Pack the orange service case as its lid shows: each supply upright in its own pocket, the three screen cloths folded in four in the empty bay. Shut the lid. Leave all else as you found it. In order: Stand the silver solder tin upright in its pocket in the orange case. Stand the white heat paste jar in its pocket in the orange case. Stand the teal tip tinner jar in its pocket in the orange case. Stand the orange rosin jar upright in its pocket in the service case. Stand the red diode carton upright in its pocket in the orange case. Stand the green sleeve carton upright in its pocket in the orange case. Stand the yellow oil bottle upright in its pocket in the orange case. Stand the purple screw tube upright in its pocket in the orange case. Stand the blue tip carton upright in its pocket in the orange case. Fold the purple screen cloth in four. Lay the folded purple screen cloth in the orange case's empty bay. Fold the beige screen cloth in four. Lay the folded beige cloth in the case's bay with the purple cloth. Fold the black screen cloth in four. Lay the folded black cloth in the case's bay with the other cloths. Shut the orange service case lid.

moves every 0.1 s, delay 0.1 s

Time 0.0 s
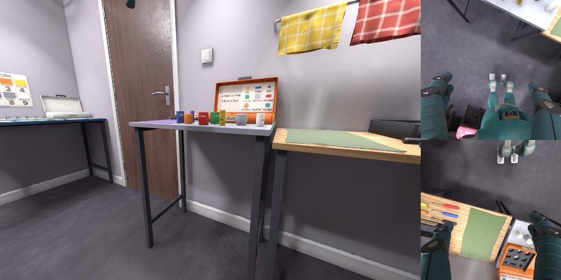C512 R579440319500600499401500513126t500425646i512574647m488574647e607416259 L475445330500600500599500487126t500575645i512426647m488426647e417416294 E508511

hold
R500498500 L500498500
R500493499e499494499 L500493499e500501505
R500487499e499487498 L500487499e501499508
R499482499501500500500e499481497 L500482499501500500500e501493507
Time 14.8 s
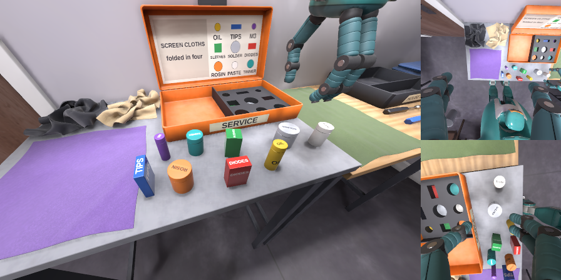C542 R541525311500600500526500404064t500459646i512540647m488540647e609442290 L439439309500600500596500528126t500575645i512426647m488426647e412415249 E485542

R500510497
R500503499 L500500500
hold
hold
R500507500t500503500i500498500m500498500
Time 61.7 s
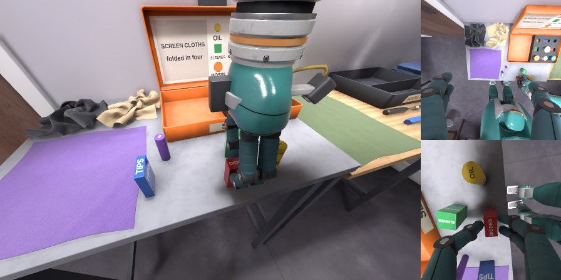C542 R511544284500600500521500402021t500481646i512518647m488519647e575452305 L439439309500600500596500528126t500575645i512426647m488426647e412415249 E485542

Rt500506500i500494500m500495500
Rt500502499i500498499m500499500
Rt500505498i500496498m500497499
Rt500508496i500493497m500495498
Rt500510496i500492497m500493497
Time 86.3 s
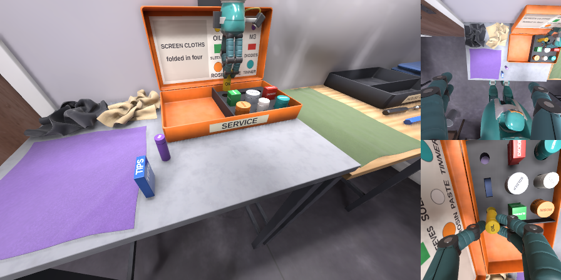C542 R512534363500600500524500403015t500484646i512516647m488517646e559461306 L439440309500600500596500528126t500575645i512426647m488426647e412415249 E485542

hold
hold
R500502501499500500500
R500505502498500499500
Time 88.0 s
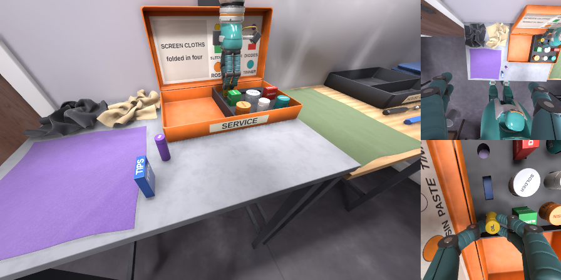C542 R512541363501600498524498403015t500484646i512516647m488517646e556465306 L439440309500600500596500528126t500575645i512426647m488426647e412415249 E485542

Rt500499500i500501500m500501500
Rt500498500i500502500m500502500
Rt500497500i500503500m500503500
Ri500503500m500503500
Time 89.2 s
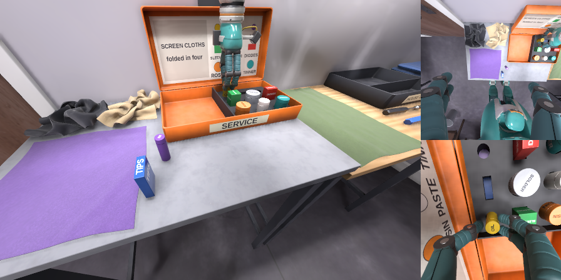C542 R512541363501600498524498403024t500479646i512520647m488520647e556465306 L439440309500600500596500528126t500575645i512426647m488426647e412415249 E485542

R500488500
R499479500
R499476499
R500484499
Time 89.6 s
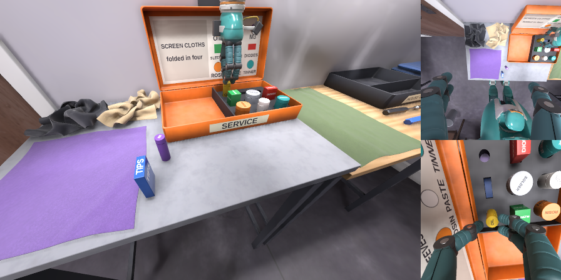C542 R512533363501600499524499403024t500479646i512520647m488519647e557461306 L439439309500600500596500528126t500575645i512426647m488426647e412415248 E485542

R500495499
hold
hold
R494491490500498500500t500497500i500503500m500503500
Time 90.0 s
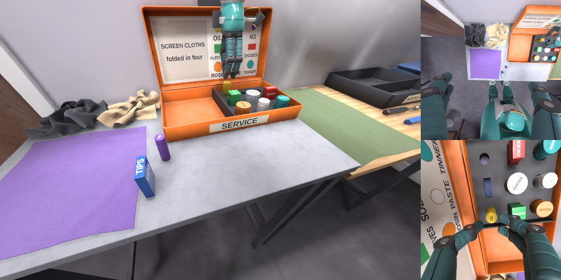C542 R512532363501600498524498403024t500479646i512520647m488519647e557460306 L438440309500600500596500528126t500575645i512426647m488426647e412415249 E485542

R488484479500496500500e512481500
R483487470500495500500e513480499
R480496463500494500500e510486499
R478498461500494500500
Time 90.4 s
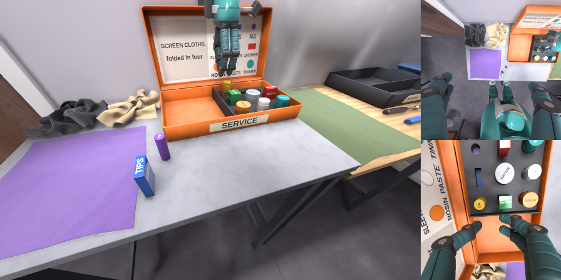C542 R505527350501600499531499405029t500476646i512522647m488522647e562453306 L438439309500600500596500528126t500575645i512426647m488426647e412415249 E485542

R479498461500494500500
R478499461500493501500
R478498462500493501500
R478498462500493500500
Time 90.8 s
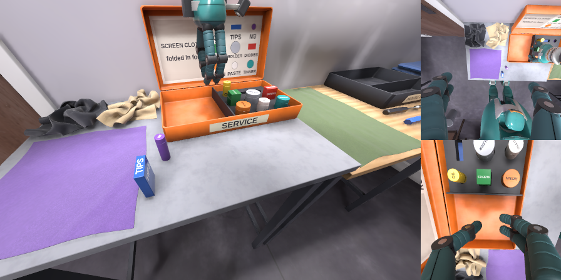C542 R496527334500600500540500408030t500476646i512523647m488522647e562449306 L439439309500600500596500528126t500575645i512426647m488426647e412415249 E485542

R477499461499493500500
R478499461499494500500
R478499461500494500500
R478498460500493500500
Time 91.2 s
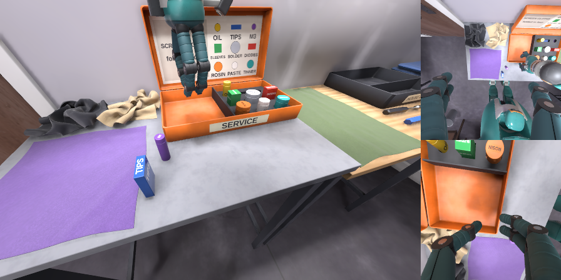C542 R487526316500600500549500413030t500476646i512523647m488522647e557447305 L439439309500600500596500528126t500575645i512426647m488426647e412415249 E485542

R478499460500493500500
R479503462500493501500
R480508466500494501500
R487514478
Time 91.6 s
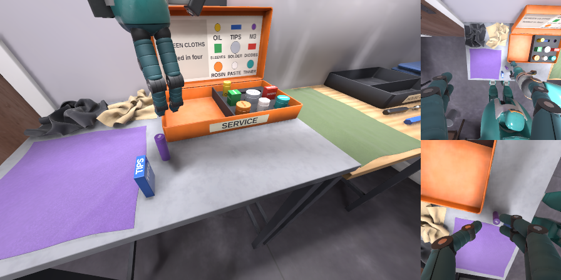C542 R478527300500600500558500418030t500476646i512523647m488522647e549447304 L439439309500600500596500528126t500575645i512426647m488426647e412415249 E485542

R495518492
R500513499
hold
hold
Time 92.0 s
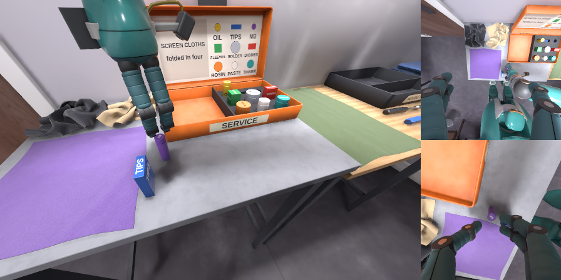C542 R476532298500600500558500419030t500476646i512523647m488522647e547449304 L439439309500600500596500528126t500575645i512426647m488426647e412415249 E485542

hold
R500511501
R500521501
R500524501
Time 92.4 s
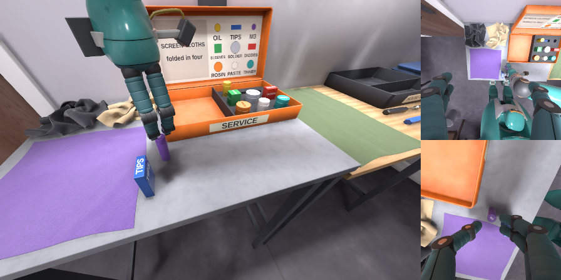C542 R476537298500600500558500419030t500476646i512523647m488522647e546452305 L439439309500600500596500528126t500575645i512426647m488426647e412415249 E485542

R500520501
R500512500
hold
hold
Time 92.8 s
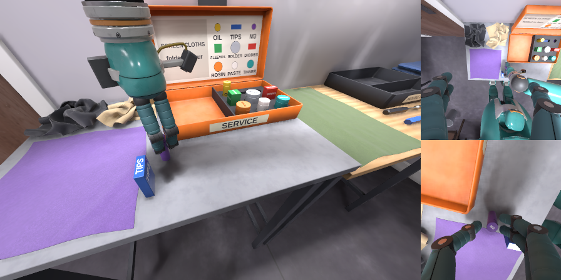C542 R476542298500600500558500419030t500476646i512523647m488522647e546456305 L439439309500600500596500528126t500575645i512426647m488426647e412415249 E485542

R500500500
Rt500505500i500495500m500494500
Rt500506500i500494500
Rt500506500i500494500m500493500
Rt500506499i500494499m500493499
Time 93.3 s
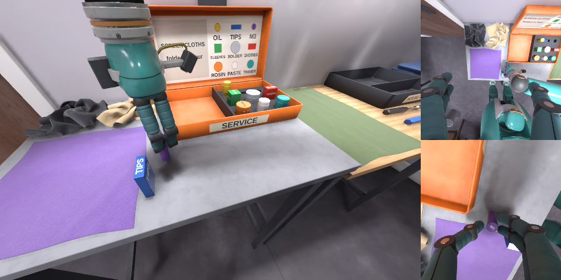C542 R476542298500600500558500419019t500481646i512518647m488517647e546456305 L439439309500600500596500528126t500575645i512426647m488426647e412415249 E485542

Rt500506499i500494499m500493499
Rt500505500i500494500m500494500
Rt500499500i500498500m500499500
Rt500503499i500498499m500498499
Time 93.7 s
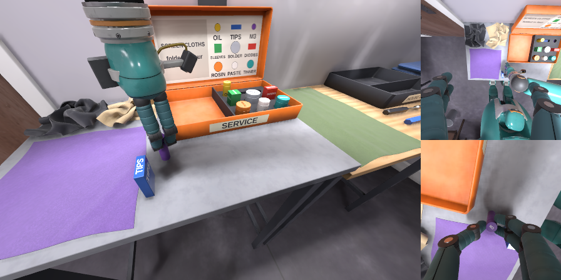C542 R476542298500600500558500419012t500484646i512513647m488512647e546456305 L439439309500600500596500528126t500575645i512426647m488426647e412415249 E485542

Rt500507497i500496498m500495498
hold
Rt500507497i500495498m500495498
Rm500495498
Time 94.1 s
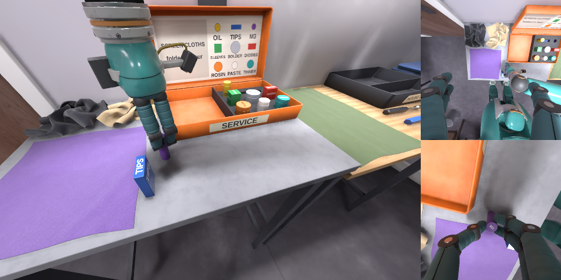C542 R476542298500600500558500419010t500485645i512513647m488512647e546456305 L439439309500600500596500528126t500575645i512426647m488426647e412415249 E485542

hold
hold
R500492500e499492499
R500482500
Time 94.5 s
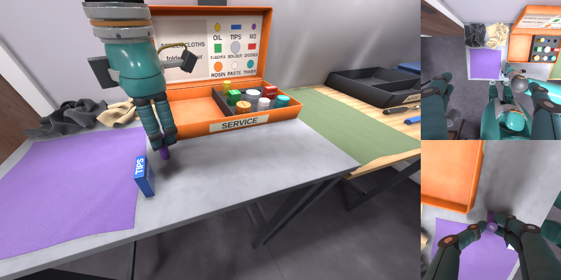C542 R476541298500600500558500419010t500485645i512513647m488512647e546454305 L439439309500600500596500528126t500575645i512426647m488426647e412415249 E485542

R500471500
R501465500
R504464504
R509469510500501499500
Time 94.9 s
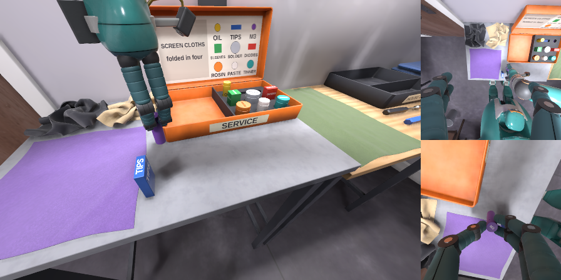C542 R477527299499600500558501419010t500485645i512513647m488512647e549446304 L438439309500600500596500528126t500575645i512426647m488426647e412415249 E485542

R516481519500503499500
R523493526500505500500
R527499529499505500500
R527500529500505500500
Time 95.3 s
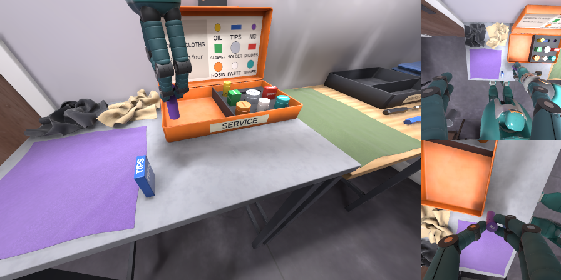C542 R486522309500600500553500415010t500485645i512513647m488512647e558444305 L439439309500600500596500528126t500575645i512426647m488426647e412415249 E485542

R526500529500505500500
R526500530500505500500
R526500529500505500500
R526500529501505500500
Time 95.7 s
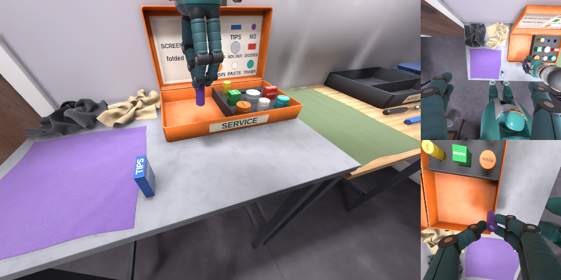C542 R497522321500600500547500412010t500485645i512513647m488512647e568445305 L439439309500600500596500528126t500575645i512426647m488426647e412415249 E485542

R526500529501505500500
R527500529500505499500e514500498
R526500529500505499500e512500498
R526499529500505500500e512502498
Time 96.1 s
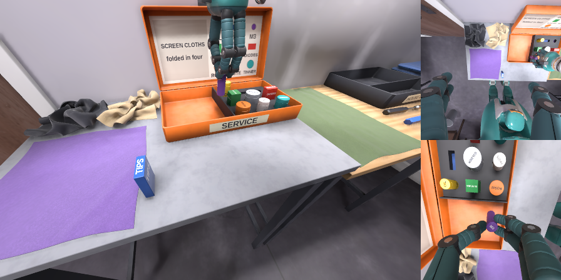C542 R508522334500600500540500408010t500485645i512513647m488512647e574446304 L439439309500600500596500528126t500575645i512426647m488426647e412415249 E485542

R526501529500505500500e511504499
R526500529501505500500e509503499
R526501528500505500500
R526499529500505500500
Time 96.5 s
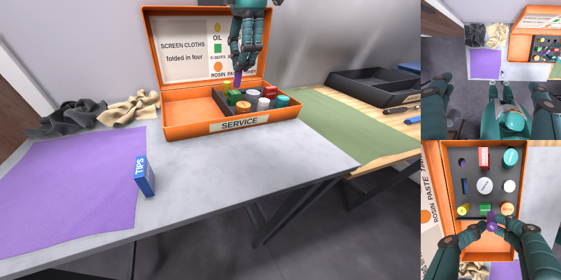C542 R519522347500600500533500406010t500485645i512513647m488512647e578447304 L439439309500600500596500528126t500575645i512426647m488426647e412415249 E485542

R526500529500505500500
R526500529501505500500
R526500529501505500500
R526500529500505500500
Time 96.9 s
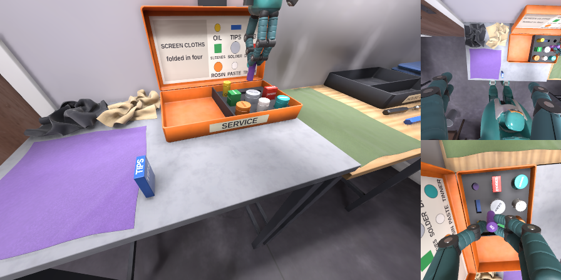C542 R531522360500600500525500403010t500485645i512513647m488512647e579450304 L439439309500600500596500528126t500575645i512426647m488426647e412415249 E485542

R525502528500505500500
R524505526500505499500
R516511519501503499500
R508518510
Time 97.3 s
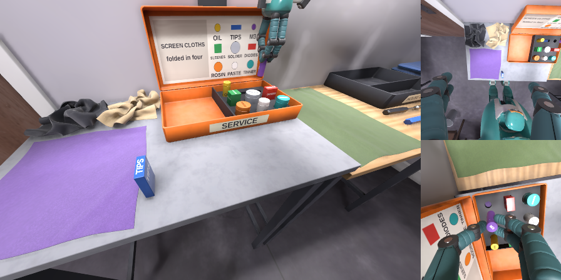C542 R540525371500600500519500402010t500485645i512513647m488512647e575455306 L439439309500600500596500528126t500575645i512426647m488426647e412415249 E485542

R503521504
R501521501
R500518500
R500513500
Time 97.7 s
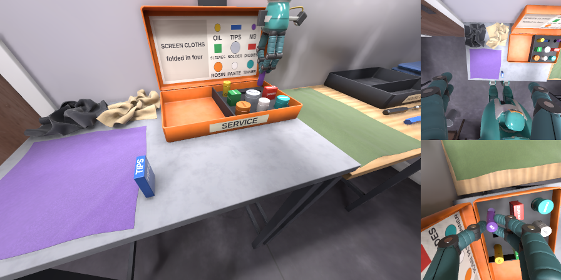C542 R541534372500600500519500402010t500485645i512513647m488512647e573460306 L439439309500600500596500528126t500575645i512426647m488426647e412415249 E485542

hold
hold
R499500500
hold
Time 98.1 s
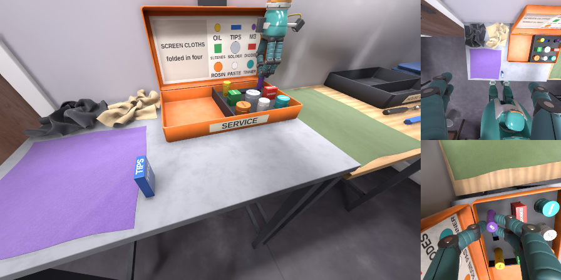C542 R541535372500600501519500402010t500485645i512513647m488512647e573461306 L439439309500600500596500528126t500575645i512426647m488426647e412415249 E485542

hold
hold
R500501501498501500500
R500503501497501500500
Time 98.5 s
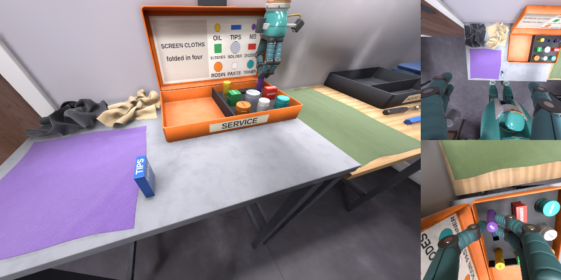C542 R541535372500600500518499402010t500485645i512513647m488512647e572462306 L439439309500600500596500528126t500575645i512426647m488426647e412415249 E485542

R500504500497500500500
R501503500
R500504499
R500506500
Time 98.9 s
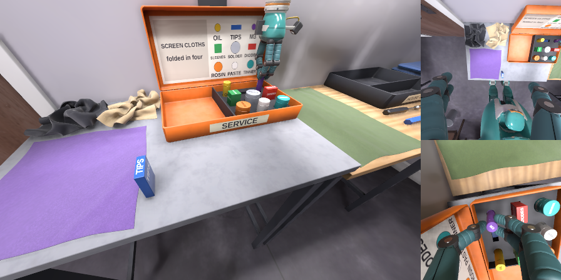C542 R541537372500600497518497402010t500485645i512513647m488512647e570463306 L439439309500600500596500528126t500575645i512426647m488426647e412415249 E485542

R500508500
R500508500
R500507500
R500506500
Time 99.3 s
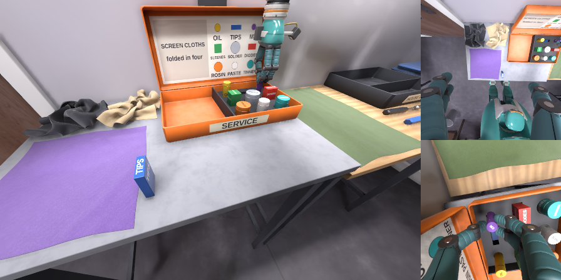C542 R541540372500600497518497402010t500485645i512513647m488512647e569465306 L439439309500600500596500528126t500575645i512426647m488426647e412415249 E485542

R500504500
hold
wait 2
Rt500505499
Rt500502499i500498499m500498499
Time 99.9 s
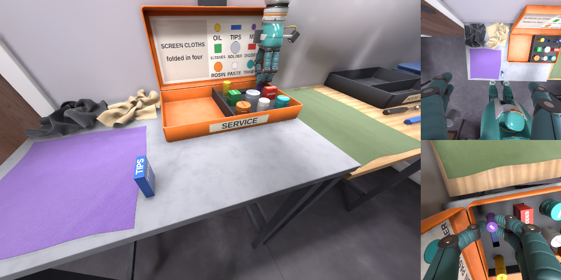C542 R541541372500600497519497402010t500485645i512513647m488512647e569466306 L439439309500600500596500528126t500575645i512426647m488426647e412415249 E485542

Rt500499500i500501500m500501500
Rt500499500i500502500m500502500
Rt500498500i500503500m500503500
hold
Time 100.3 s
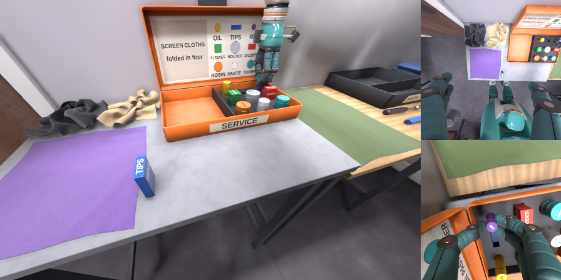C542 R541541372500600497518497402014t500484645i512515647m488514647e569466306 L439439309500600500596500528126t500575645i512426647m488426647e412415249 E485542

hold
Rm500503500
hold
hold
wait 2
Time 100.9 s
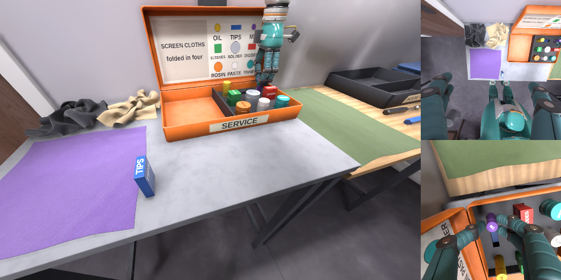C542 R541541372500600497518497402017t500482645i512517647m488517647e569466306 L439439309500600500596500528126t500575645i512426647m488426647e412415249 E485542

R500494500
R500487500
R500479500
R499476499
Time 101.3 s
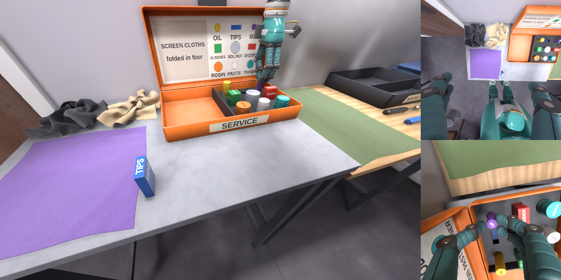C542 R541536372500600497519497402017t500482645i512517647m488517647e570463306 L439439309500600500596500528126t500575645i512426647m488426647e412415249 E485542

R500484499
R499495499
hold
hold
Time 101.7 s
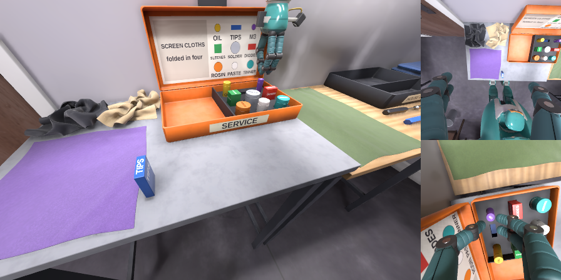C542 R541532371500600497518497402017t500482645i512517647m488517647e571461306 L438440310500600500596500528126t500575645i512426647m488426647e412415249 E485542

hold
R495492493500496500500t500494500i500506500m500506500
R488485485500491500500
R482487477501487501500t500495500
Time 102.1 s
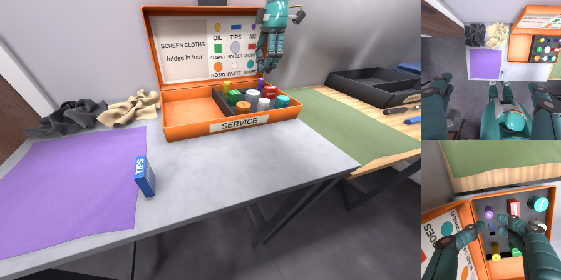C542 R538529368501600497525497403025t500478645i512520647m488521647e574457306 L439439309500600500596500528126t500575645i512426647m488426647e412415249 E485542

R478495470500484501500m500502500
R476499467500482500500
R474499467500482500500e506488497
R474499467500482500500
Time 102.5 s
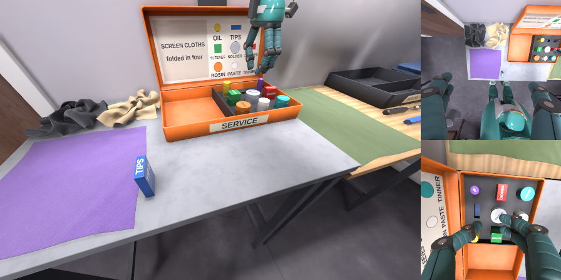C542 R528528355501600498548498413029t500476645i512522647m488523647e579452304 L439439309500600500596500528126t500575645i512426647m488426647e412415249 E485542

R475499466500482500500
R474499466500481501500
R474499467499481501500
R474499467499482500500
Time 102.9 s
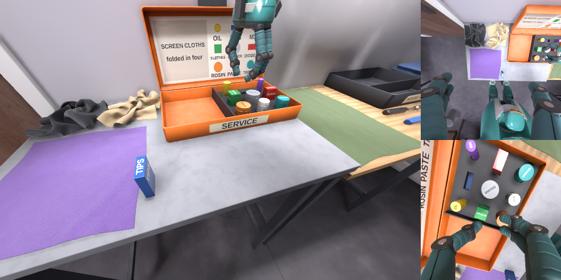C542 R517527340500600498571499429029t500476645i512522647m488523647e579450304 L439440309500600500596500528126t500575645i512426647m488426647e412415249 E485542

R474499466500482500500
R475499467500482500500
R475499467500482500500
R474499466500482500500
